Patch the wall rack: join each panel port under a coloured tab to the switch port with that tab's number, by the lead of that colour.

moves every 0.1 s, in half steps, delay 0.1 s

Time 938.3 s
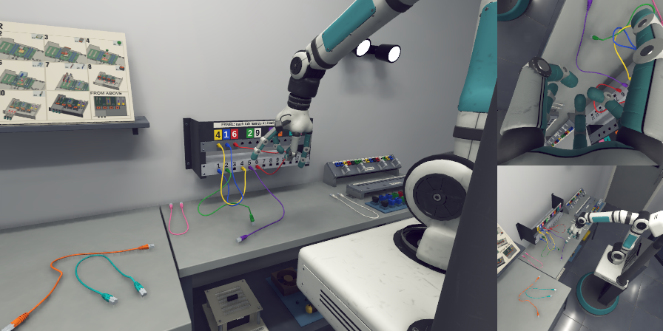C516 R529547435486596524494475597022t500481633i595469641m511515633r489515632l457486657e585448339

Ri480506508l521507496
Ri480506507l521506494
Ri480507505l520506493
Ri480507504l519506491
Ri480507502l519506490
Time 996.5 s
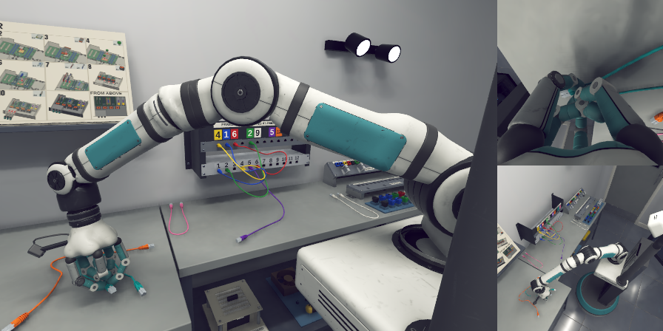C516 R424607369519597488552500585003t500497639i485505615m505510638r494513639l520507589e503502359

hold
hold
R505506497504494507500
R508514497508488512500r502490494
R509516496510486515500
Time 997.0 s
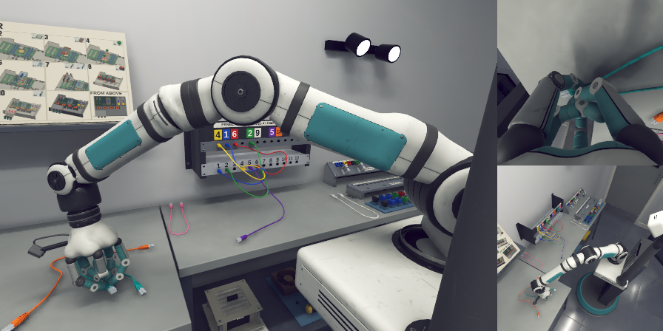C516 R424607369519597488552500586003t500497639i485505615m505511637r494513639l520507589e503501358

R508514497507488514500
R506508498504492509500
hold
hold
hold
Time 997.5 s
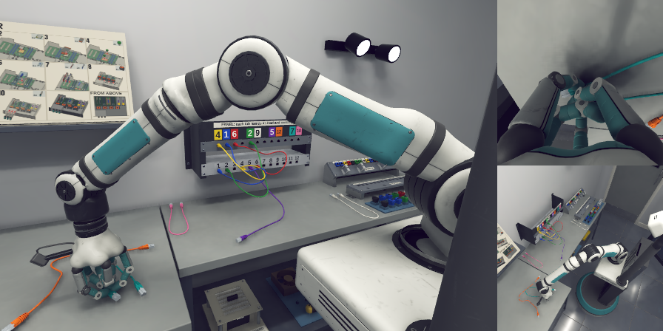C516 R425611369510599495543500590004t500497639i485505615m505511637r494513639l520507589e506496357

Rt500491501m505505500r496505499
Rt500489503m509510507r491508506
Rt500489503m506505506r490506506
Rt500489502m500498502r499497502
Rt500491501m496494501r504494501
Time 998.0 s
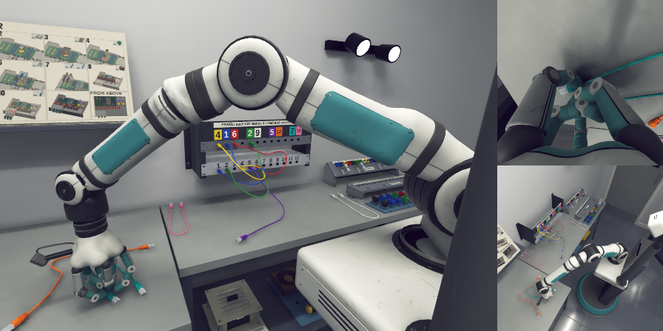C516 R425611369510599495543500590021t500488641i485505615m512517642r487519643l520507589e506496357

Rt500497499r505495500
Rm497496501r505495500
Rt500502499m499499502r502497501
hold
Rm501502503r500500502
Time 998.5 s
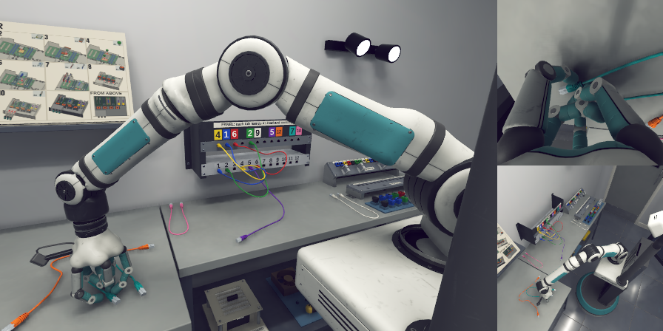C516 R425611369510599495543500590015t500482640i485505615m508511643r491512643l520507589e506496357

Rt500500501m502502503r499501503
Rt500499501
Rt500499502m504504504
Rt500499501m505506505r499502501
Rt500501498m507508505
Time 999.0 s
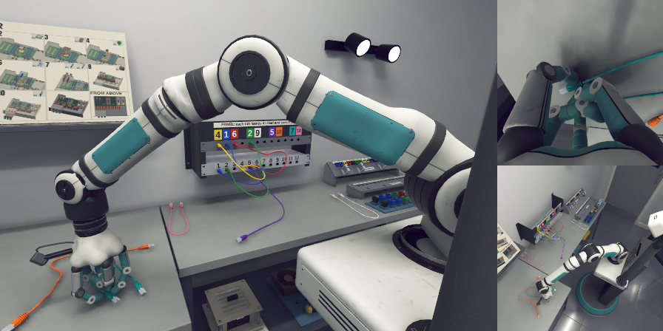C516 R425611369510599495543500590015t500481641i485505615m507511645r491512646l520507589e506496356

Rt500500498m509510505
R503500501t500500498m510510505
R503492501t500501498r500500499
R503484501t500502498m510510505
R503474501t500502498m506507503r500499500
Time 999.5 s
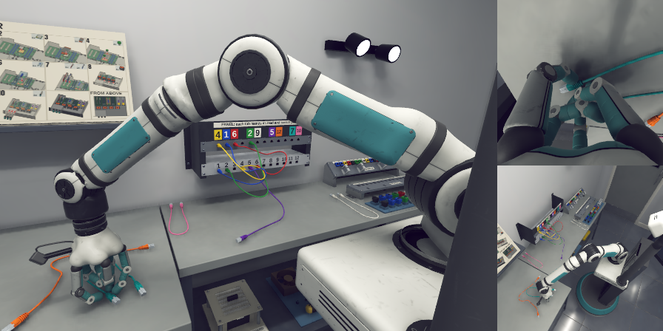C516 R425610369510599495543500590020t500482639i485505615m512515648r490514647l520507589e506495356

R502464499t500502497m498499499
R503452498m493494497
R503448498m493493497
R503464498m495495497
hold
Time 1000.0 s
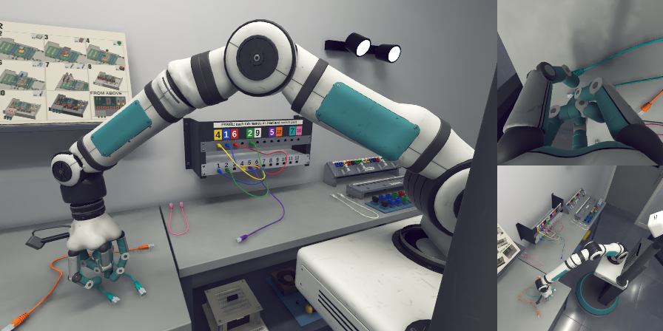C516 R425600369509599495543500590019t500485636i485505615m512516648r490513647l520507589e509491356

R502498499
hold
R504496502500502500500t500507497i512496516m495494490r505494489l489496530
R510486518499508496500t500504497i567479539m498497489r502498488l438479562
R514476534496514491500t500499497i624460513m500500488r500501488l375459543
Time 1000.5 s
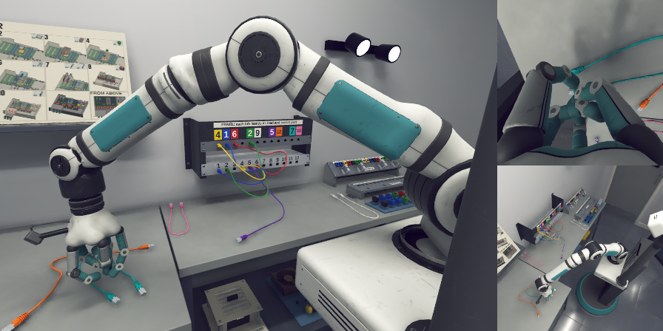C516 R425599369510599495543500590013t500486635i487504618m509512645r491511645l520507593e509490356

R516472545492518488500t500495497m505508496r495505495l382461521
R515474540492518488500t500494499m504504496r496504496l418473488
R510482525496512493500t500496500
Ri510497492l487496491
R504498499t500498501l490497491
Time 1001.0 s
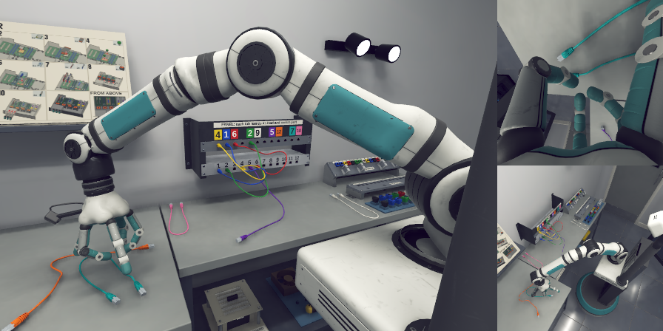C516 R428594378517598489555500584019t500483633i606465635m511515634r489514634l400467639e509492362

Rt500499500
hold
Rl498499498
Rl498499498
hold
Rl496499496
hold
Ri503499496
Ri495502505l507502506
Ri491503508
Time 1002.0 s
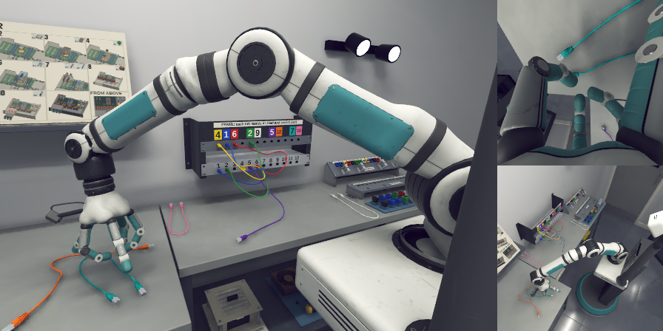C516 R428593378517598489555500583022t500481633i613463629m511515633r489515632l391465633e509492362

Ri493502506l518506512
Ri496501503l519506511
Rl519506510
Ri502500498l520507508
Rl520507507
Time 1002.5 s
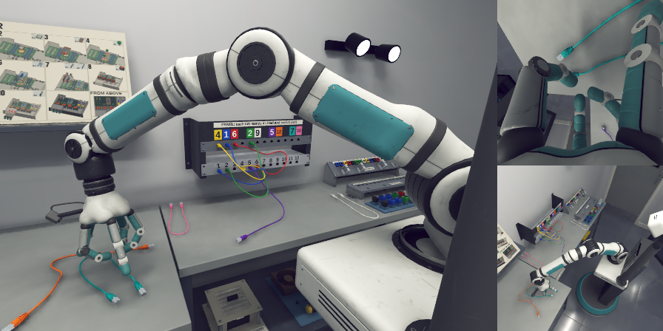C516 R428593378517598489555500583022t500481633i602467639m511515633r489515632l420474651e509492362

Ri504499497l521507505
Ri505498496l521507503
Rl521507502
Ri503499498l521507500
Rl521507499
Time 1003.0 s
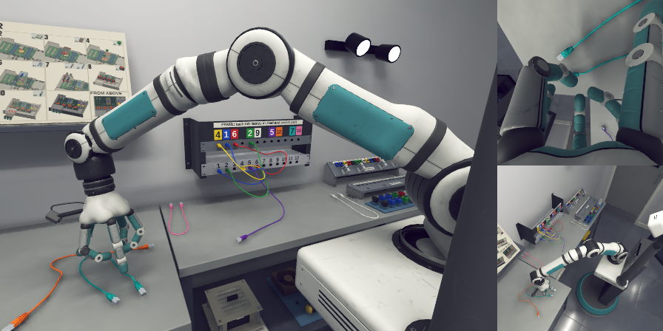C516 R428593378517598489555500583022t500481633i604466637m511515633r489515632l451484658e509492362

Ri504499497l521507497
Ri492503505l521507496
Ri489504507l521506494
Ri481506511l520506493
Ri481506510l519506491
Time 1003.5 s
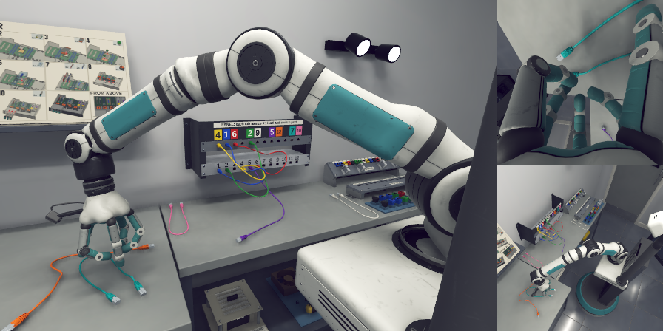C516 R428593378517598489555500583022t500481633i599468640m511515633r489515632l480493654e509492362

Ri480506508l519506490
Ri480506507l518506489
Ri479507505l514505490
Ri479507504l509503492
Ri479507502l505502494
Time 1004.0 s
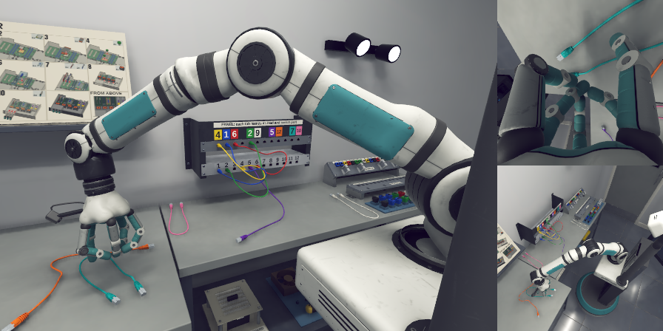C516 R428593378517598489555500583022t500481633i568478653m512515633r489515632l508502639e509492362

Ri479507501l505502494
Ri479507499l504502494
Ri479507498l504502494
R502500499i480507496l504502494
R502512499i480506495l504502493
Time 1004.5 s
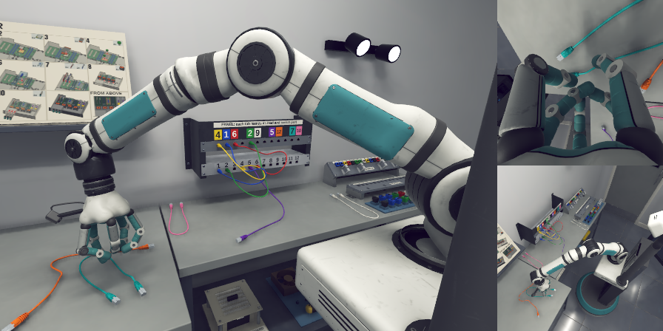C516 R428593378517598489555500583023t500481633i536488653m512516633r489515632l514503631e509492362

R503522498i481506493l503502493
R503518498i481506492l503502494
Ri482506491l502502494
Ri483506489l502502493
Ri484505488l502501494
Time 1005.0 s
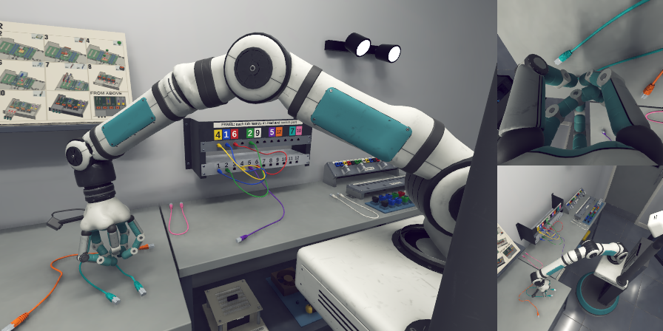C516 R428597378517598489555500583022t500481633i508497643m512516633r489515632l518506621e508494362

Ri485505487l502501494
Ri486505486l501500494
Ri487505486l501500494
Ri488505486l501499494
Ri489504486l500499494
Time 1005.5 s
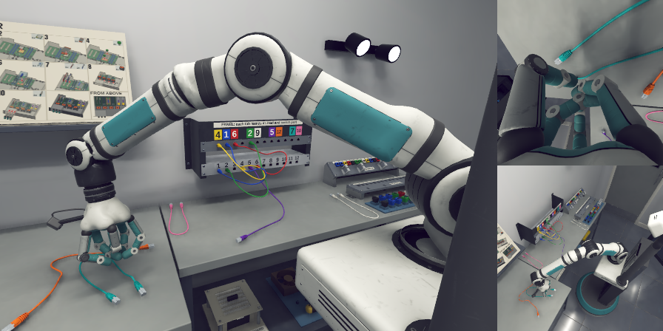C516 R428597378517598489555500583022t500481633i493502629m512515633r488515633l521508610e508494362

Rl500498494
Ri492504488l499498495
Ri493503489l499498495
Ri494503489l499498495
Rt500501500i494503489l498498495
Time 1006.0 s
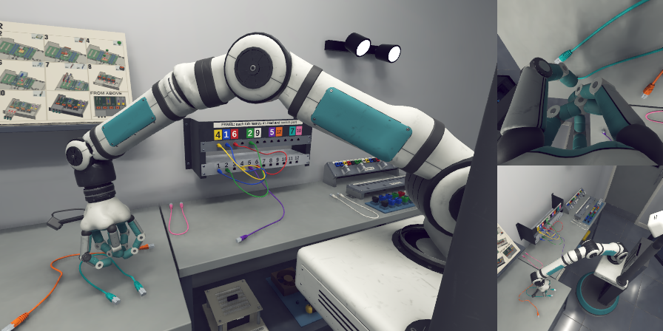C516 R428597378517598489555500583023t500480633i487503622m512515633r488515633l521508598e508494362

Ri495503489
Ri495502489l499499500
R503500498i496502490
R500512486499502498500i496502491
R495526472499506498500
R494532466499508498500
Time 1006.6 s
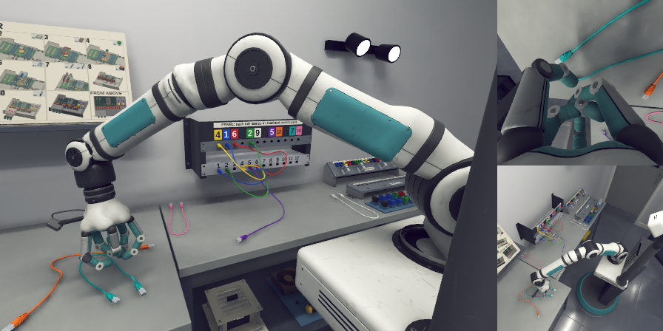C516 R428598377517598488556500583022t500481633i486504615m512515633r488515633l520507590e507495362

R495530467500506500500
R499530474500504500500
R504528481500504500500
R507524486
R508522490
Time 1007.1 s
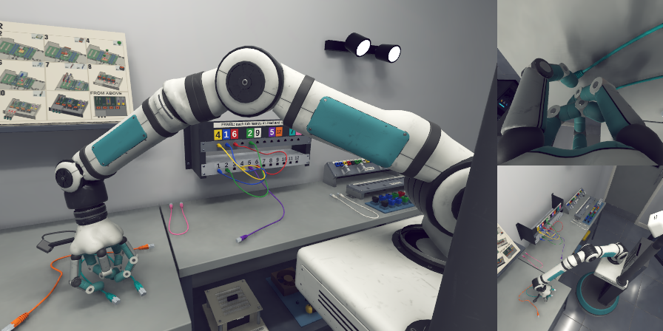C516 R427607370518597487560500580022t500481633i486504615m512515633r488515633l520507590e505499359

R507516496
R506512498
R503510498
R503508498
R502508499
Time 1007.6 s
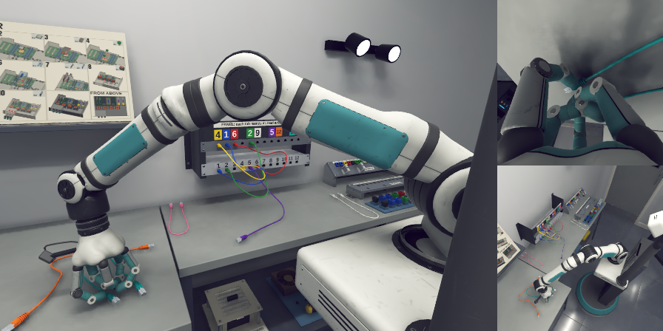C516 R428612368518597487560500580022t500481633i486504615m512515633r488515633l520507590e504501359

R503506501
hold
R504500499
hold
Rm500501500
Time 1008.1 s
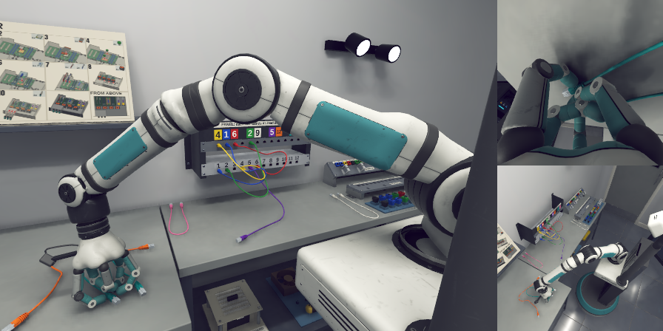C516 R428614368518598487560500580021t500481633i486504615m511515632r488515633l520507590e503501359

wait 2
Rt500513504m495493501r505493501
Rt500518498
Rt500523488m495493501r505493501
Rt500517497m495493500r506493500
Rt500521488m494492498r505492500
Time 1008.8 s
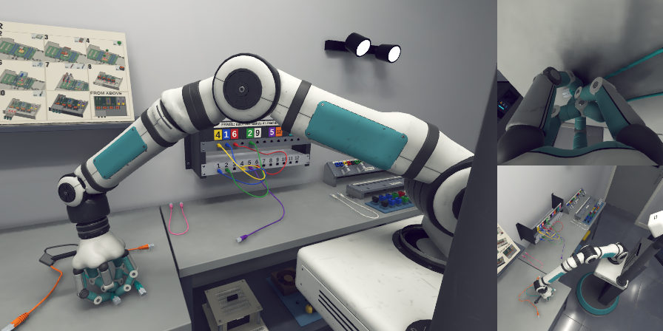C516 R427614368518598487560500580008t500493636i486504615m508510634r491514636l520507590e503501359

Rt500524480m495492499r504490499
Rt500525479m494490495r503488495
Rm494489494
hold
Rt500525479r503486494
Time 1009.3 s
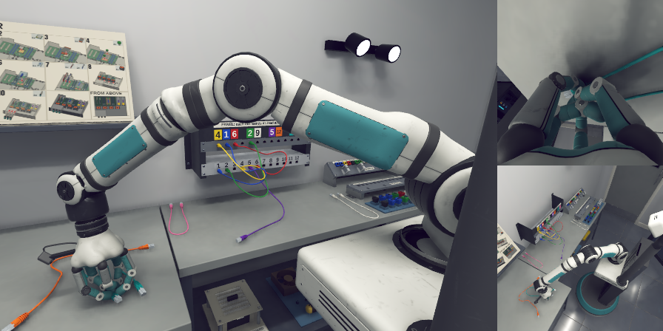C516 R427612368517598487560500580007t500498639i486504615m507512639r492516641l520507590e503501359

R507510500
hold
hold
R511512502499500498500t500515488m496491495
Rt500515487
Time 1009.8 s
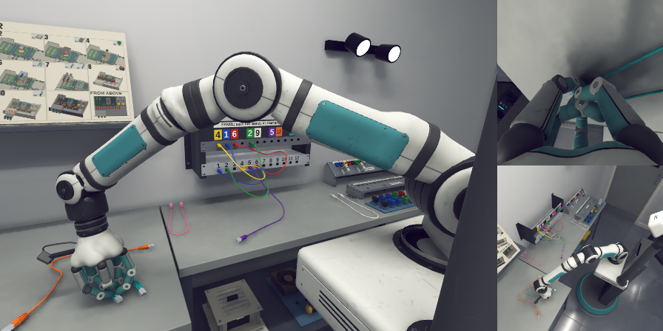C516 R427612368517598487560500580007t500500640i486504615m506513640r492518642l520507590e504501359

R511506505498500497500
R508500504
R505492504t500516486
R501486504
R498478504
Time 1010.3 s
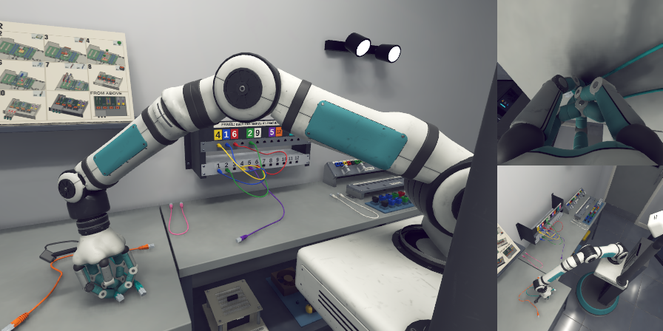C516 R428611369519597486560500580007t500499641i486504615m506513640r491517642l520507590e504501359

R498478501
R500484500
hold
hold
R503498501
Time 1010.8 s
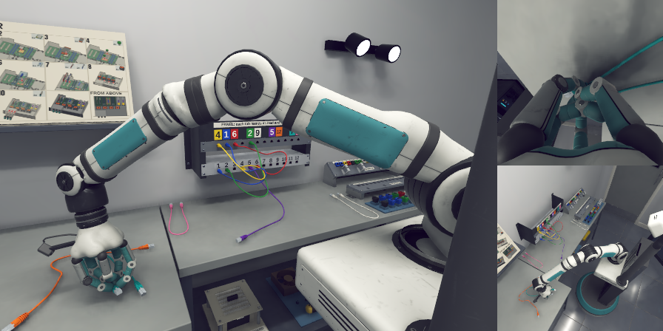C516 R427608369519597486560500580007t500499641i486504615m506513640r491517642l520507590e504500359

hold
R503490501501498502500
R503482501503496505500
R504470502504496507500
R504464502506496508500
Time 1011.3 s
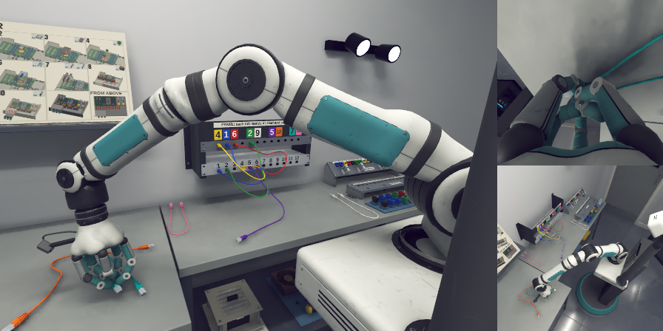C516 R427606370517598488559500581007t500499641i486504615m506513640r491516642l520507590e505498359

R503452505508494512500
R502444506507490514500
R503434508508488516500
R506426508510488518500
R507414510511486519500
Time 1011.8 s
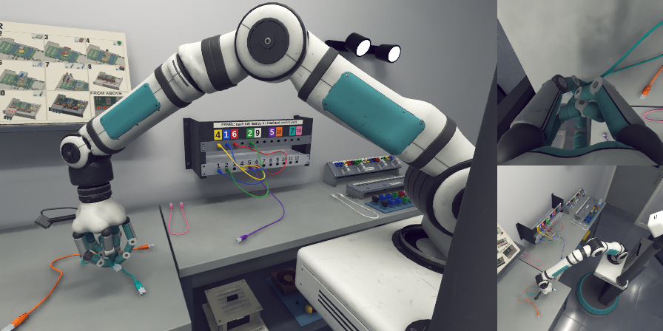C516 R427594372507600494553501585007t500499641i486504615m506513640r491517642l520507590e512486357

R507410510511482519500
R506420508508484516500
R506434508508486512500
R506440508507488510500
R504440507507488510500
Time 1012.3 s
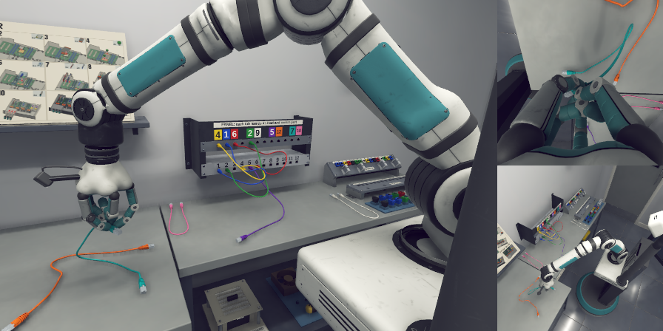C516 R427572375491600503539501592007t500499641i486504615m506513640r491516642l520507590e525471355

R507440507506488508500
R507440507506488508500
R507440507504486509500
R507438507504486509500
R507438507506486508500
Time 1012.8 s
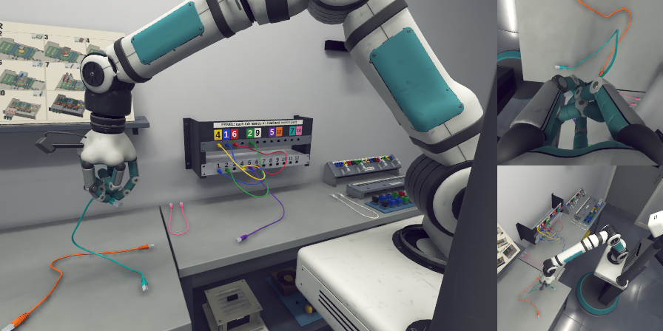C516 R428558377482598506529500596007t500499641i486504615m506513640r491516642l520507590e534464353

R507438507507486507500
R507440507507486507500
R509438506506486508500
R510438508504486507500
R510440508505484504500
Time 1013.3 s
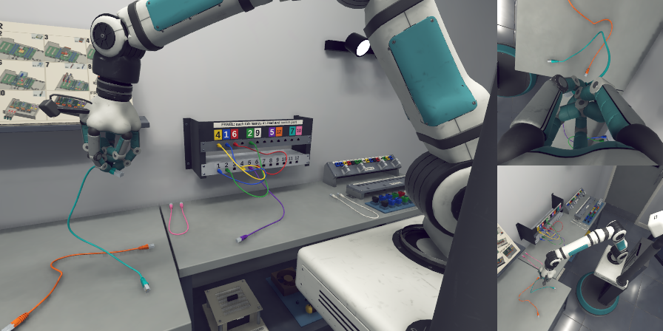C516 R429540379473596508515496599007t500499641i486504615m506513640r491517642l520507590e542459352

R510440508508484504500
R514436510508484504500
R523420516509478503500
R531406525512472504500
R542404530514470503500
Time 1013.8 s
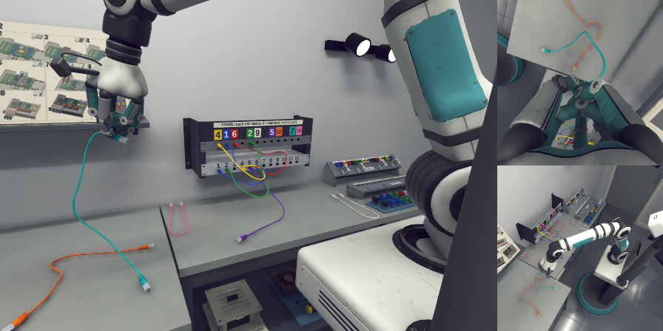C516 R432522383468594510498489599007t500498641i486504615m506513640r491516642l520507590e550455351

R549412532514470500500
R556422537513470498500
R562432542515472497500
R573444547517474496500
R580452550517474496500
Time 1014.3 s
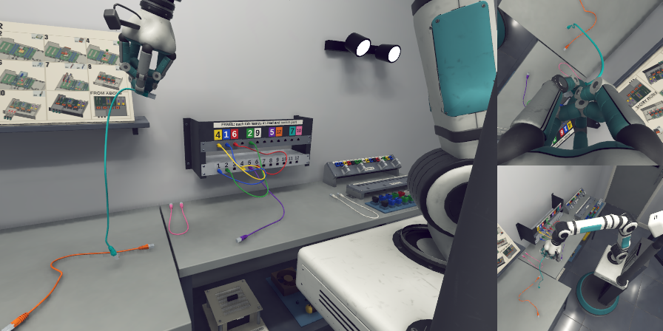C516 R446501393465593514471476593007t500499641i486504615m506513640r491516642l520507590e562451350

R586462555517474493500
R589472556517476493500
R575484546514482493500
R560490535511488495500
R550496531508490494500
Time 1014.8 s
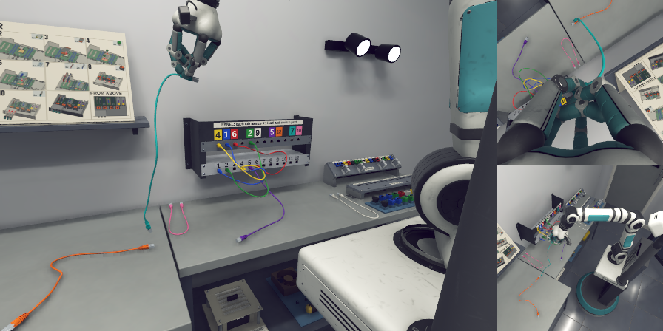C516 R467493407466592519452465580006t500499641i486504615m506513640r491516642l520507590e576449347

R554496533508488494500
R571496544512486492500
R586496553513484491500
R594498557515482490500
R591498556515482490500
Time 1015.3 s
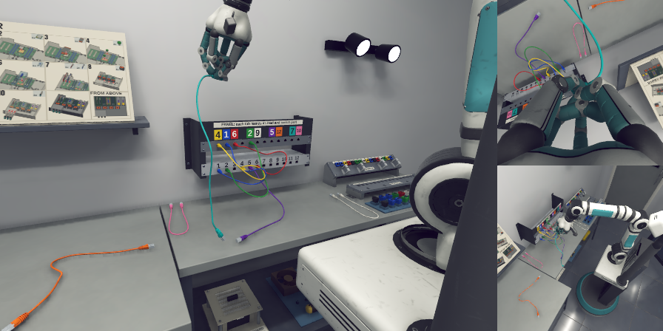C516 R485493419469592524439461569007t500498641i486504615m506513640r491516642l520507590e583448342

R589498556512482489500
R587500554511484488500
R585502551513486487500
R581502549513486487500
R575502546511488488500
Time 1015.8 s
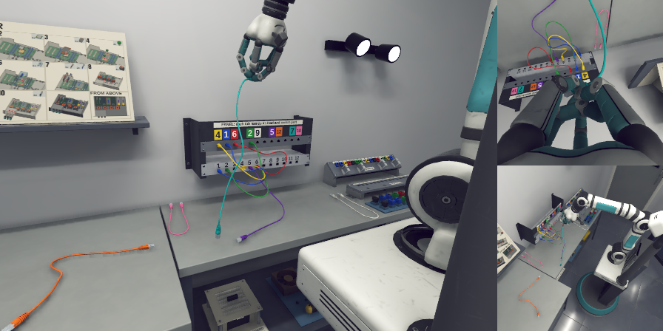C516 R508493434474592531426461554007t500499641i486504615m506513640r491516642l520507590e588448337

R568502543509490489500
R562502538508492490500
R556502532509492492500
R548502528507494493500
R541500525506494494500
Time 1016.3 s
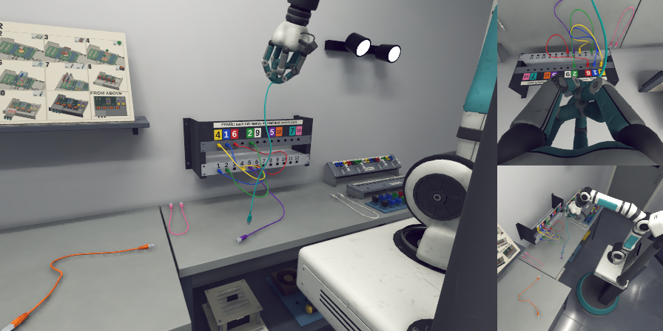C516 R523494444479591535418464545006t500499641i486504615m506513640r491516642l520507590e588449335

R536500521506496494500
R530500516504496495500
R522500511502498496500
R516500509503498498500
hold
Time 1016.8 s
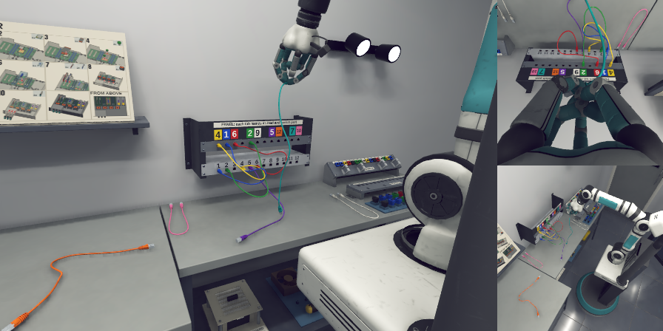C516 R531494449482591538415466540007t500498641i486504615m506513640r491516642l520507590e587449335

R506498501
hold
hold
hold
hold
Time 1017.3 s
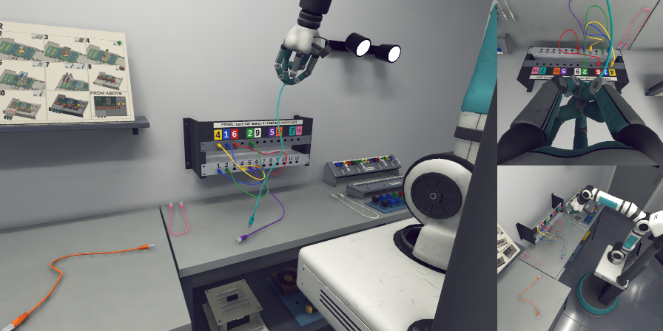C516 R532495450482590539414466539007t500499641i486504615m506513640r491516642l520507590e587449334

hold
hold
hold
hold
hold
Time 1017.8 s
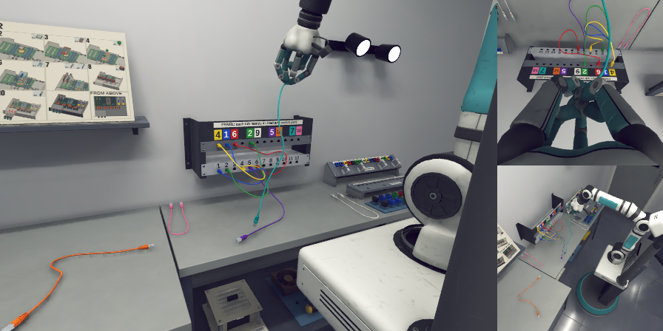C516 R532494450482590539414466539006t500499641i486504615m506513640r491516642l520507590e587449334

hold
hold
hold
hold
hold
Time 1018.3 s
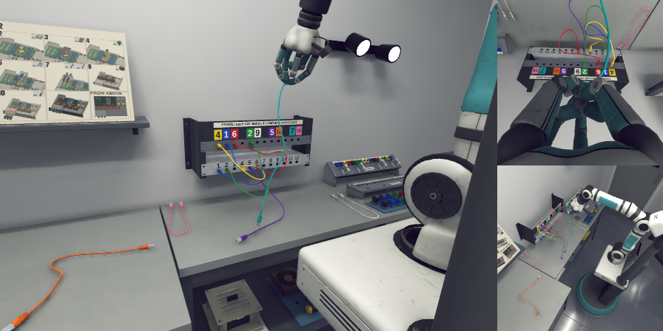C516 R532494450482590539414466539007t500498641i486504615m506513640r491516642l520507590e587449334

hold
hold
hold
hold
hold
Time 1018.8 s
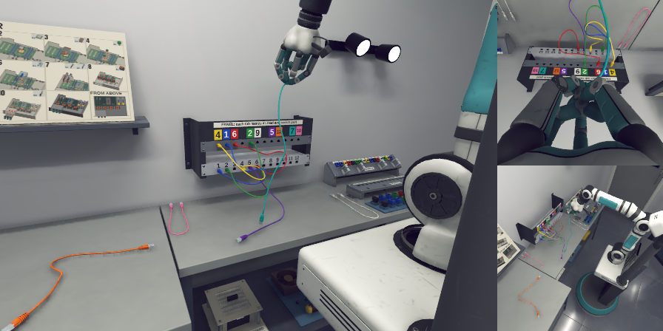C516 R532494450482590539414466539006t500499641i486504615m506513640r491516642l520507590e587449334

hold
hold
hold
hold
hold
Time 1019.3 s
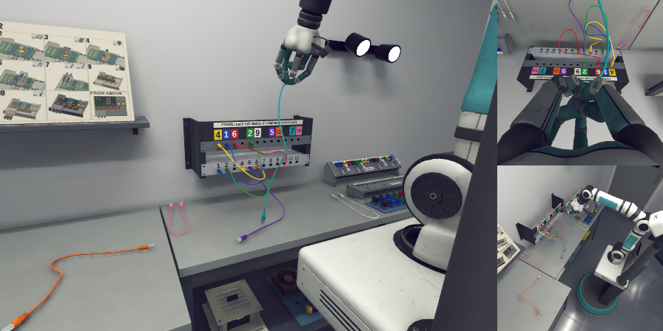C516 R532494450482590539414466539007t500498641i486504615m506513640r491516642l520507590e587449334

hold
hold
hold
hold
hold
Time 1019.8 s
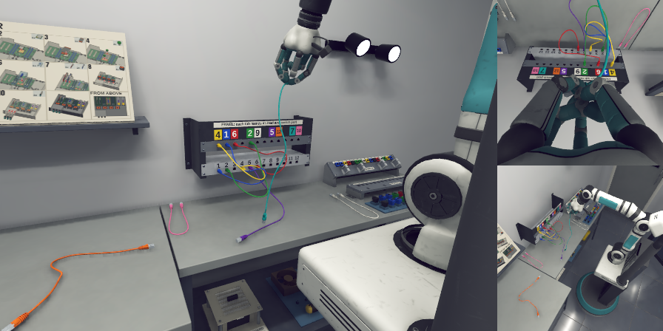C516 R532494450482590539414466539007t500498641i486504615m506513640r491516642l520507590e587449334

hold
hold
hold
hold
hold
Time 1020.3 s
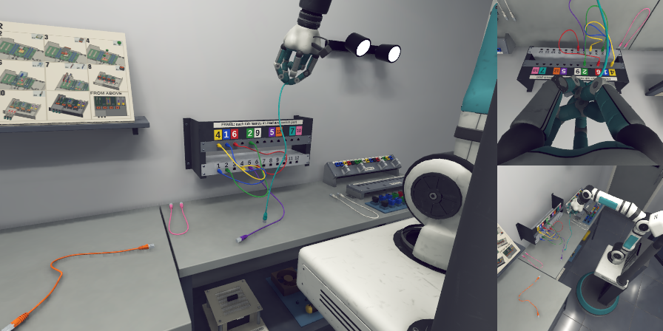C516 R532494450482590539414466539006t500499641i486504615m506513640r491516642l520507590e587449334

hold
hold
hold
hold
hold
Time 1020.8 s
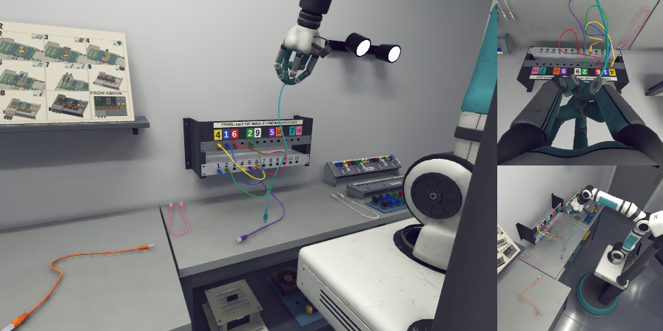C516 R532494450482590539414466539007t500498641i486504615m506513640r491516642l520507590e587449334

hold
hold
R499504496498500501500
R498510489498502501500
R494518485497502502500
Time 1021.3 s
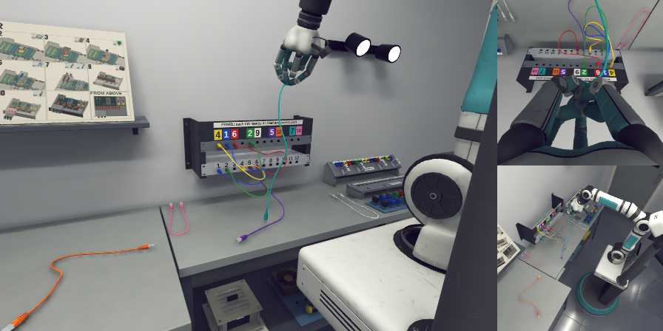C516 R532495449481590538415466539007t500498641i486504615m506513640r491516642l520507590e587449334

R494522480497502502500
R493526478497504502500
R493524478496504501500
R492524481494502502500
R494524485
